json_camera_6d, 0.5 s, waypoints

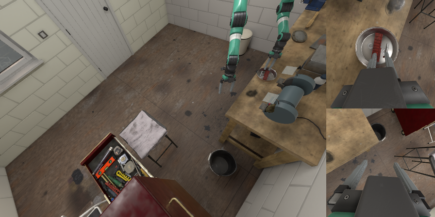R 480 -133 1047, 11 74 66, -98 20 -6, 80. L 900 -345 1173, -4 79 62, -95 -22 22, 23. Base. Camera 1106, -21 -47 -86
{"right": {"position": [0.480, -0.133, 1.047], "rotation": [0.173, 0.640, -0.748, -0.978, 0.200, -0.055], "gripper": 0.080}, "left": {"position": [0.900, -0.345, 1.173], "rotation": [-0.310, 0.576, -0.756, -0.950, -0.218, 0.223], "gripper": 0.023}, "base": [0.000, 0.000, 0.000]}

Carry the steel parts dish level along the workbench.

{"right": {"position": [0.481, -0.133, 1.047], "rotation": [0.173, 0.640, -0.749, -0.978, 0.199, -0.056], "gripper": 0.080}, "left": {"position": [0.941, -0.354, 1.169], "rotation": [0.076, 0.582, -0.809, -0.997, 0.033, -0.070], "gripper": 0.023}, "base": [0.000, 0.000, 0.000]}
